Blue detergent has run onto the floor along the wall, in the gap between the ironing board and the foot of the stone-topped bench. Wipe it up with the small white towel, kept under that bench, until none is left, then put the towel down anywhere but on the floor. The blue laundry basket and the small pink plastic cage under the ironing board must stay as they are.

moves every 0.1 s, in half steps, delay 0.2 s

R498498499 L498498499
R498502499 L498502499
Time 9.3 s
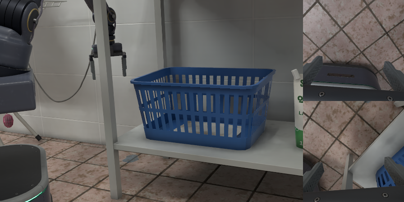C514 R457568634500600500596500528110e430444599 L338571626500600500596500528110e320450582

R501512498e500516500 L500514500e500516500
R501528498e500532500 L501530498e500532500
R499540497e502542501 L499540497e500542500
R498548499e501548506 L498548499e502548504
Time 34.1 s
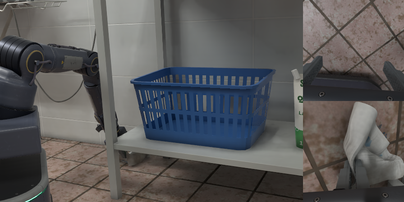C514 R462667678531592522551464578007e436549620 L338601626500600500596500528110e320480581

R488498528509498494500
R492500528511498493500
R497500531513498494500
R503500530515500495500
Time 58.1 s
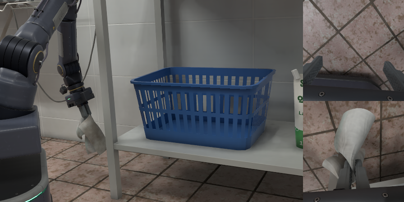C514 R433612634528595490556492583007e427484609 L338601626500600500596500528110e320480582

hold
hold
hold
hold
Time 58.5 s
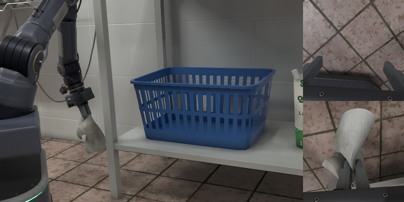C514 R433612634528595490556492583007e427484609 L338601626500600500596500528110e320480582

R496480491502502497500
R494460482504502490500
R492442471506502487500
R494432461506504487500
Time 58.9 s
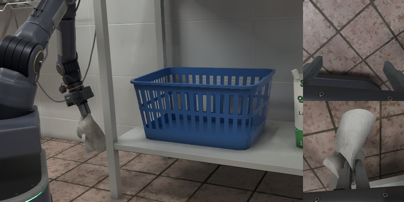C514 R432607632531595491556489582007e425480607 L338601626500600500596500528110e320480582

R495420452507504488500
R496414441507504488500
R500414436509506489500
R503416434508506491500
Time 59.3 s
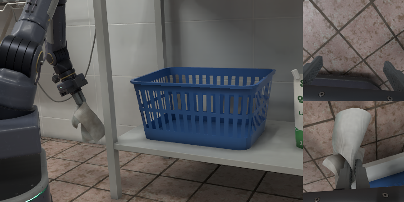C514 R431591622540592496557479580007e422466594 L338601626500600500596500528110e321480582

R506416430509504494500
R508420430508504495500
R514420429508504498500
R517424431508504498500
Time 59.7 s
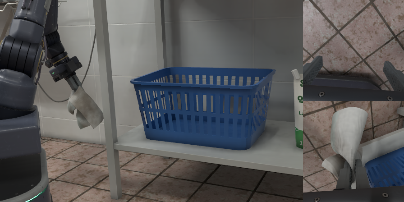C514 R433573607544590501558471576007e426455568 L338601626500600500596500528110e320481582

R520424430510502499500
R523422429510502499500
R529422431513504498500
R535424432514504500500
